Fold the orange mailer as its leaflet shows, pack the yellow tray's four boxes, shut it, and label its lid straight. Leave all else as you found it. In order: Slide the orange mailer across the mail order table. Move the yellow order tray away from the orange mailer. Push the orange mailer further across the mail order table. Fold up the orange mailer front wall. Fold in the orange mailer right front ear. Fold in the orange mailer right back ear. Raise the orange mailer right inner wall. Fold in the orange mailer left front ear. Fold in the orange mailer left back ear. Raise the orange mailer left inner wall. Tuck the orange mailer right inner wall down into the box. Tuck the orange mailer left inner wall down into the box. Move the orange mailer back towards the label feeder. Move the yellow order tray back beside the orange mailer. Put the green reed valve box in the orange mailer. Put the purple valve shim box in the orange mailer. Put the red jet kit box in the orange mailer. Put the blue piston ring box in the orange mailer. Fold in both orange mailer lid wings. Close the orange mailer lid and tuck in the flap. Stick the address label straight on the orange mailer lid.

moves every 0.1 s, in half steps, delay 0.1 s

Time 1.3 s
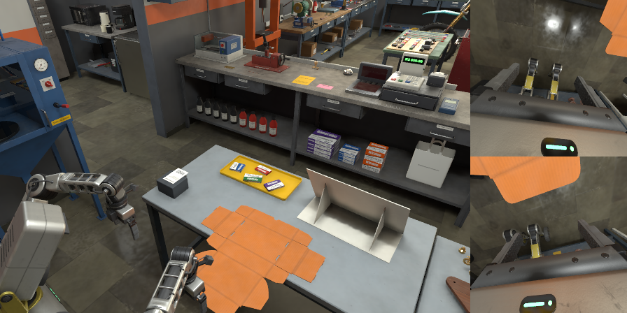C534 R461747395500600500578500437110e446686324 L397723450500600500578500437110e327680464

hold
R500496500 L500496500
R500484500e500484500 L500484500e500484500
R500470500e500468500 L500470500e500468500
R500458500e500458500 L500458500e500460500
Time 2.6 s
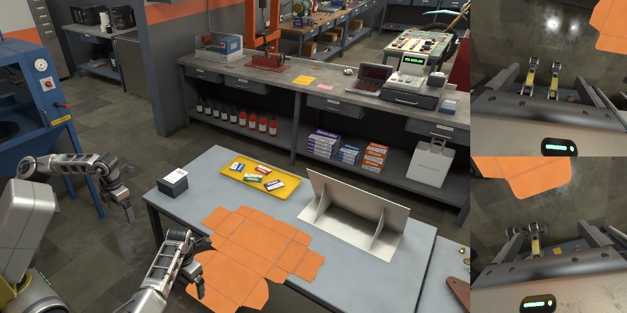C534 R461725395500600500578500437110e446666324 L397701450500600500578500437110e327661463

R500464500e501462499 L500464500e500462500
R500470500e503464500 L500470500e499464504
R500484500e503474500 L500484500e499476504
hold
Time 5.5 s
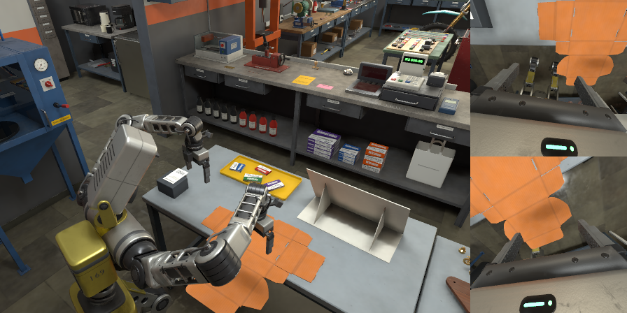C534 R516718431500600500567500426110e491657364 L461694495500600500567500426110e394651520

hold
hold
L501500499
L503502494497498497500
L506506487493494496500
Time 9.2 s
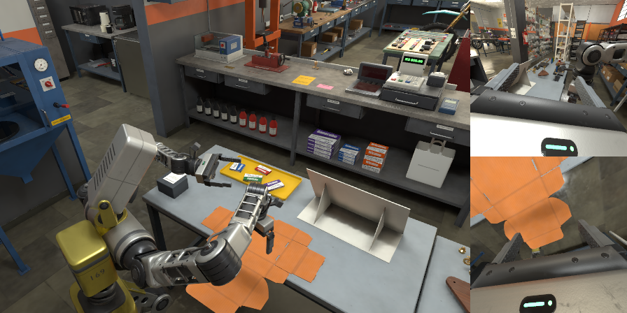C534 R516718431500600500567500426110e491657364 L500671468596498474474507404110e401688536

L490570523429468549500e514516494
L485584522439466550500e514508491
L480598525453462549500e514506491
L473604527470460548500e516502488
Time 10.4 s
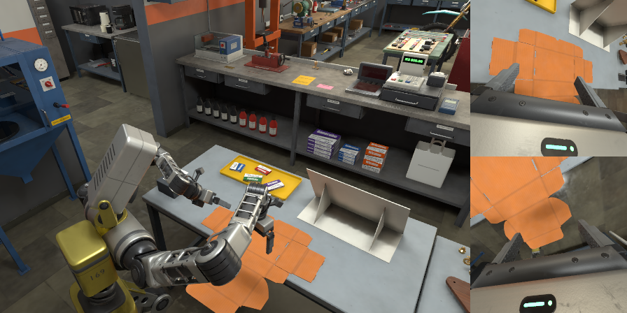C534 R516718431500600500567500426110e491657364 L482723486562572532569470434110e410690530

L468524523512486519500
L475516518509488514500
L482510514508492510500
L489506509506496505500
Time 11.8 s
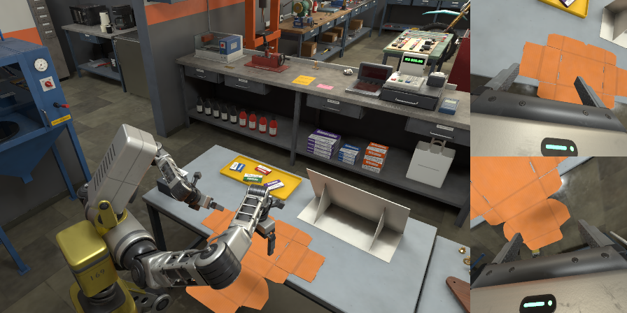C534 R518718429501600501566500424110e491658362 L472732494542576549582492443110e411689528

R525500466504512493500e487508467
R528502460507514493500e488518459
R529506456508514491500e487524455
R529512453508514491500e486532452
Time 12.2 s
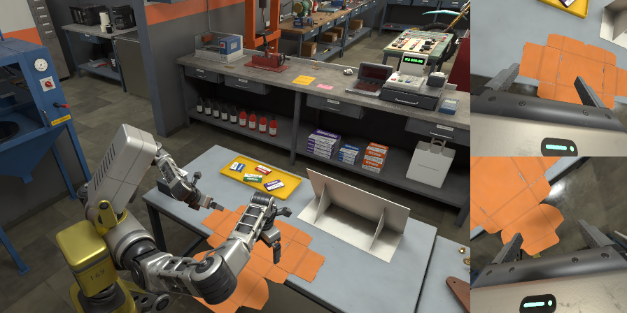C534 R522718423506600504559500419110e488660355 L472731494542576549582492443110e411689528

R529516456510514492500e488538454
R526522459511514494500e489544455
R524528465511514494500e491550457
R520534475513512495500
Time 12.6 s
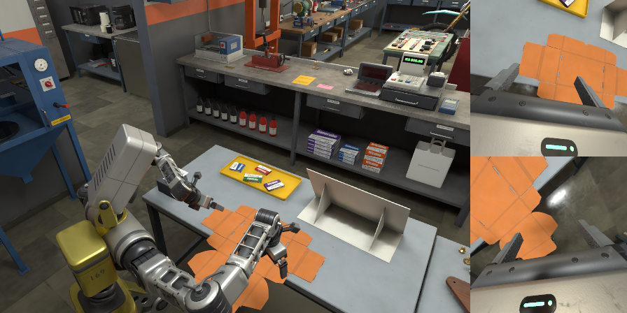C534 R529723412513598512549504413110e486669344 L472731494542576549582492443110e411689528

R515538487513508495500
R513540501513506495500e503568476
R508542515514502494500e511574488
R503540532515498495500e514570497
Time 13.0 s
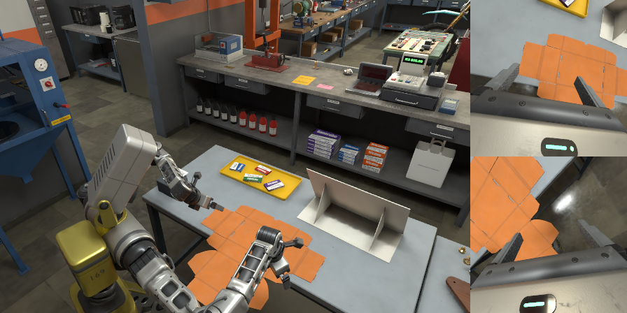C534 R533731410518596522544512411110e485683337 L472732494542576549582492443110e411689528

R501536547514494494500e520568505
R497530560512490492500
R492522571512488492500e531560525
R487516580512486490500e531550534
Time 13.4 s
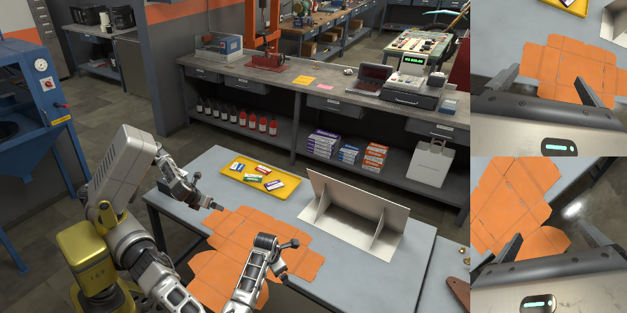C534 R532739422521592533550519415110e490698339 L472732494542576549582492443110e411689528

R484506586512484487500e533538541
R480498587511482485500e532530542
R478492586508480485500e533524549
R475486580508480485500e531512550
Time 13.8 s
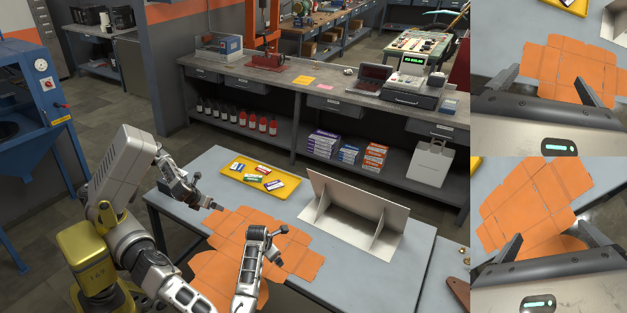C534 R528740441525587543562520424110e497708347 L472732494542576549582492443110e411689528

R474482576508482483500e526504543
R475480569508482483500e523498543
R474480561506484484500e520496540
R477482552504486487500e517496537
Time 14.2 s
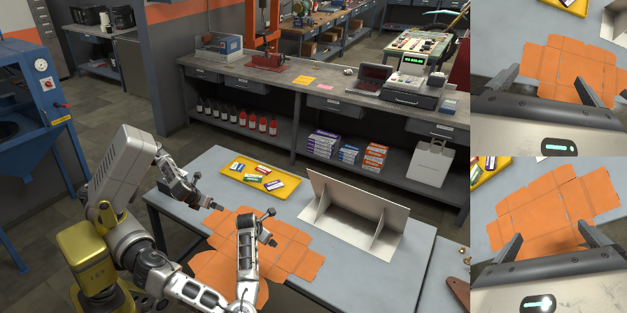C534 R524736455528582550573516433110e503709358 L472731494542576550582492443110e411689528

R479482543504488487500e514492532
R482486535502490489500e511492524
R486490525502492491500e508494515
R491492516e505494513
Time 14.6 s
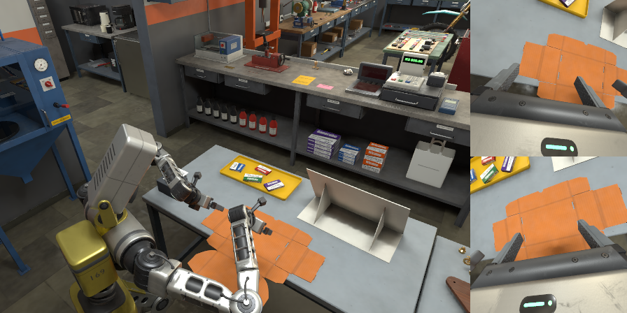C534 R518732466531577555581509442110e506708365 L472731494542576549582492443110e411689528

R495496509501498499500
hold
hold
hold
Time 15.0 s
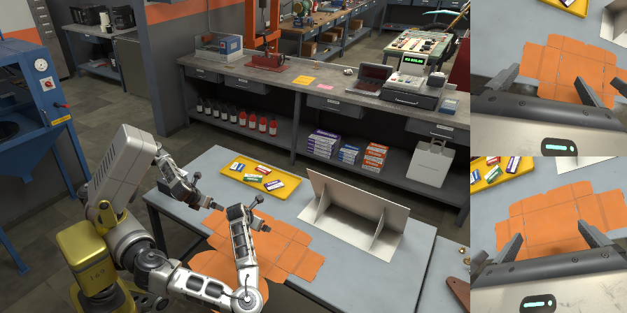C534 R517732468532576556582508443110e507707367 L472732494542576549582492443110e411689528

R537512512 L529512524
R575524525 L557526550
R591532531 L568532559499500501500e500516503
R589528530 L566530558e506514497
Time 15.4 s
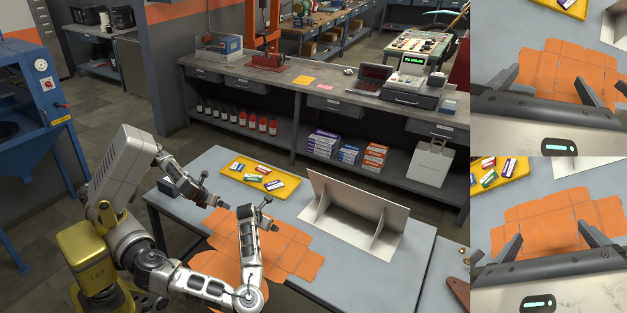C534 R526734470532576556582508443110e507708369 L478734499542576550582492443110e411691529

R588528529499500499500 L568528556e507516495
R588530529 L568530556e510518492
R589528530e506510546 L568530556
R589530530e505508554 L566532555
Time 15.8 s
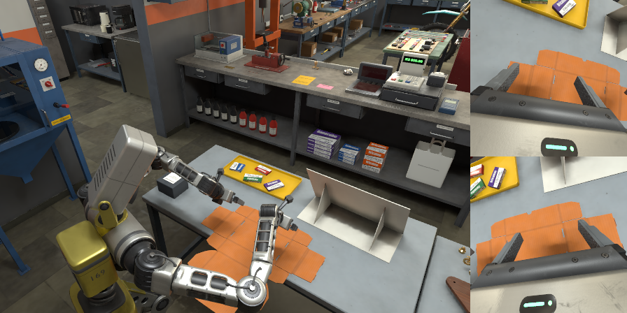C534 R547742478531577556582508443110e509712378 L495742513541577549582493443110e412694528

R582540532e503510557 L559542554
R572552533e500516562 L555554550500500500500
R557564536e496522564 L546564545
R540572534e491526560 L534568537
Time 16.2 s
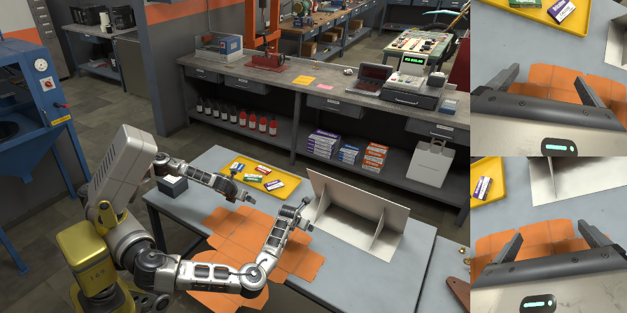C534 R565751485532577556582508443110e510714391 L507752525541577549582493444110e417700524

R521548522e493516537 L517546520
L504516504
hold
L500500500
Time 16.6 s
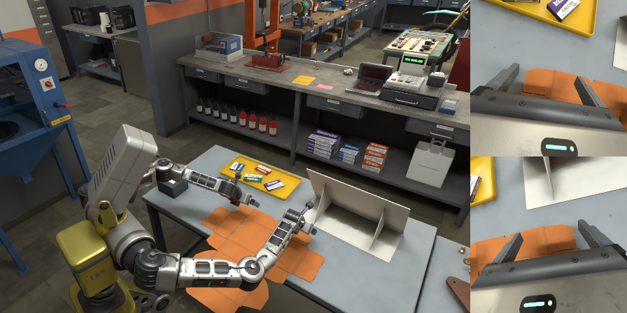C534 R568759489532577556582508443110e509717399 L511760529541577549582493443110e419706521

R500506500 L501506501
R498530496 L503530494
R500556492 L504554490
R500558494 L504556493
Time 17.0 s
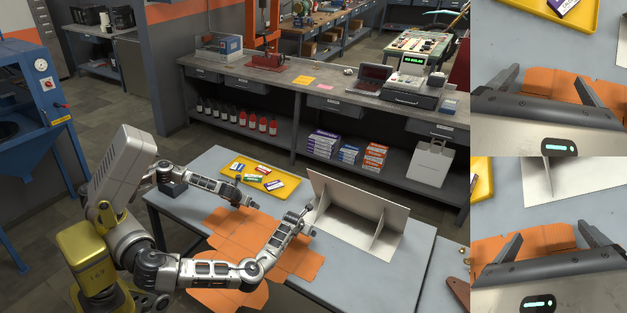C534 R568764488532577556582507443110e509719399 L511764528541577549582493443110e420707520

R497542500 L503544494
R493522505 L505524494
R489508509 L508506497
R481502521 L501502511499502499500
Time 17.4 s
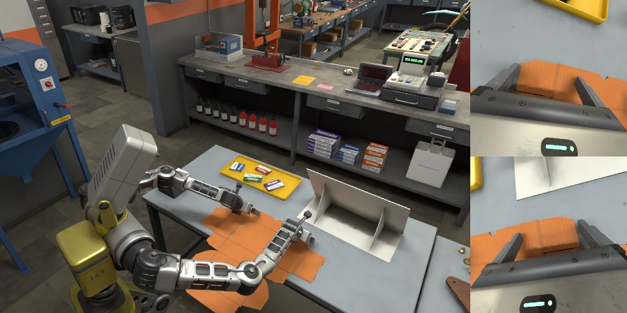C534 R567772488532576556582507443110e507723399 L512772527541577550582493444110e421713517

R473500535500502500500 L486502533499504499500
R457500556501504501500 L473502556499506499500
R446500568501506501500 L464502572499508499500e453490555
R439500569501508501500 L460502577499510499500
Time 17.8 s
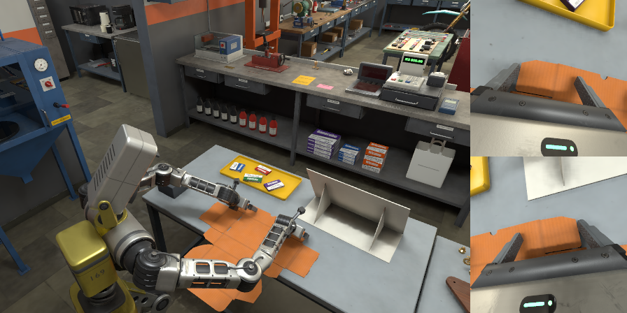C534 R563772494534576555580507441110e507723403 L509772534542577549581493442110e417713522

R438500568501508501500 L457502577499510499500
R435500565500508503500 L457502574499510499500
R434500564500508503500e487498547 L454502574499510499500
R429500563501506501500e485500546 L449502570499510499500
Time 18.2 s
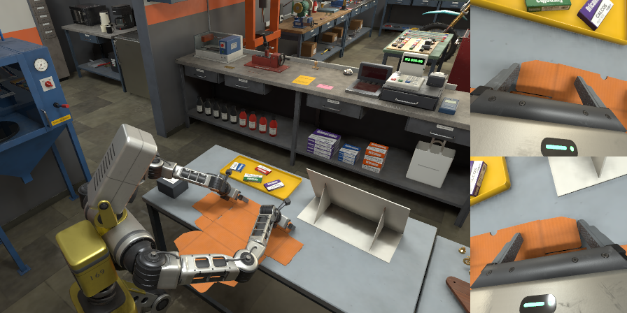C534 R549772509538577552576507435110e504724412 L498772553545577546576493436110e405711534

R429500560501506501500e482502546 L449502565499508499500
R441500547501504501500 L458502551499506499500
R459500533501502501500 L469502534e465494517
R482498514 L481500518e481494509
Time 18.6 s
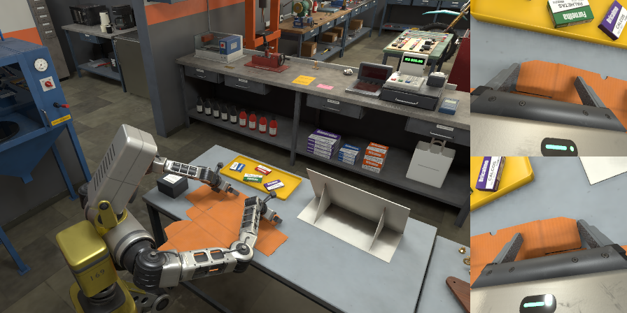C534 R536772520540576550573507432110e501724421 L488772566548576543573493432110e393710541

R499494501 L488496513e486492506
R505474494 L492474509
R504448493 L494448503
R492422490 L495422490
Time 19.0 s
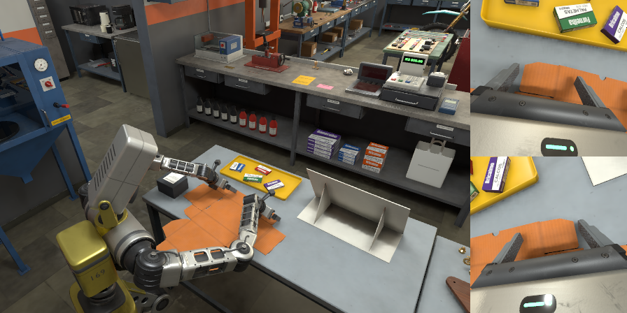C534 R536768520540576551573508432110e501723421 L485768568548577543573492432110e389708543

R479412484499502499500 L492412473500502503500
R456422465496504499500 L486420447502504504500
R437440451493506499500e518472465 L481440420503506506500e489458501
R427454444493506499500e517476467 L477454409502506507500e496462502
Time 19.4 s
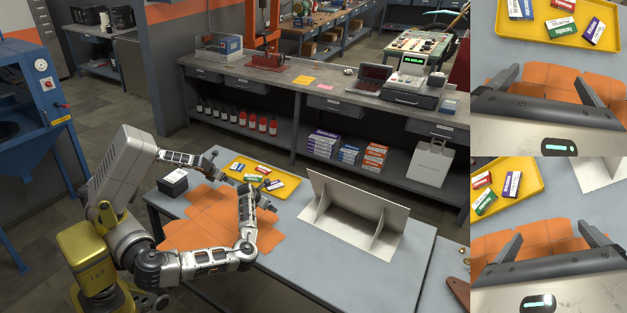C534 R529750514541577549571506430110e505717417 L482751559548577542571494430110e385700544

R421458441493506499500e511482473 L476458405502506507500e500468497
R421462441491506498500e509484481 L474460403502506507500e507470495
R428464445494506497500e505484488 L477464409502506507500e514472491
R456480465496504499500 L488478445
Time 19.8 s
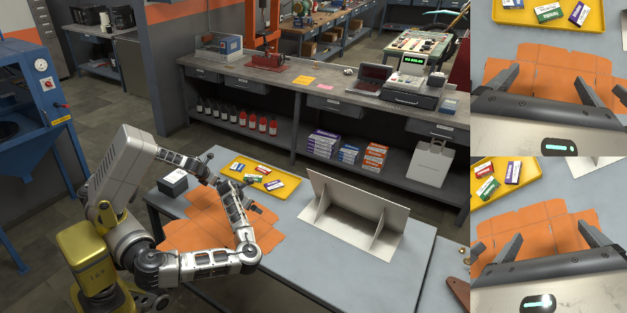C534 R512741502545578543568501427110e508713411 L477741538546579541568499427110e385692544

R484494488 L498494482
hold
hold
R500500500 L500500500
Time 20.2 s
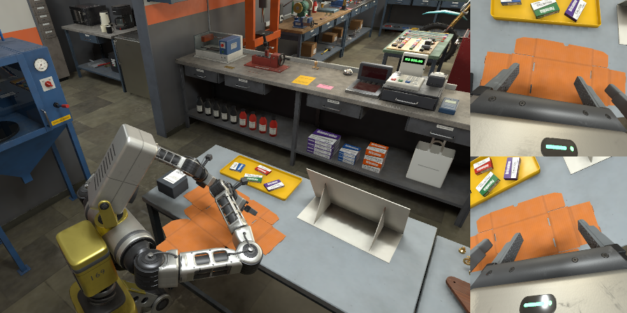C534 R508739498546579541567500426110e508711410 L476739534545579541568500426110e386690543

R501492501e500490500 L500492500e500490500
R501478501e500476500 L500478500e500476500
R500462500e500464500 L500462500e500464500
R499452499e500456503 L500452500e500456500
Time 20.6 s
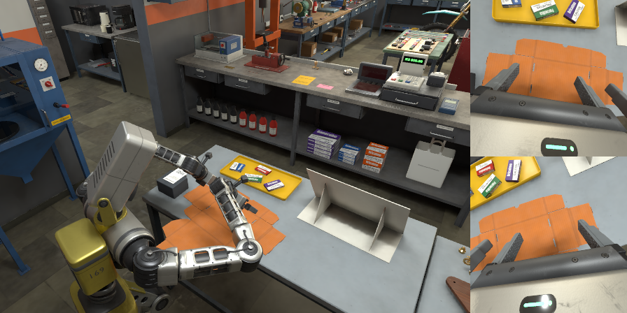C534 R508737499546579541568500426110e508709410 L476737534545579541567500426110e386688543

R500450500e500454503 L500450500e500454500
R500454500e499456501 L500454500e500456500
R500456500e500456500 L500454500e500456500
R500458500e500458500 L500458500e500458500
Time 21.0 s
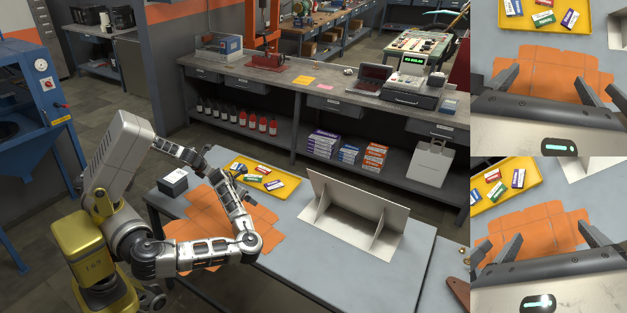C534 R508725498546579541568500426110e508699410 L476725534545579541567500426110e386678543

R500460500e500460500 L500460500e500460500
R500462500e500460500 L500462500e500460500
R500468500e500462500 L500468500e500462500
R500480500e499474499 L500482500e501474501
